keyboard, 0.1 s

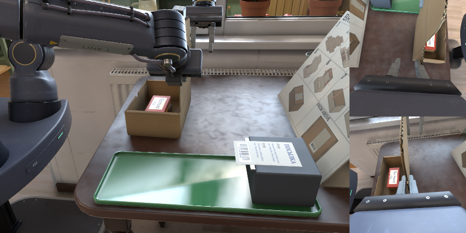R 6 255 660, 11 62 78, 99 0 -14, 7. L 75 243 860, -8 84 -54, -99 0 14, 40. Base. Camera 410, -1 48 88, 100 3 0

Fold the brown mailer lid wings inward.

R> x7 L> a11 f2 s5 k3 z12
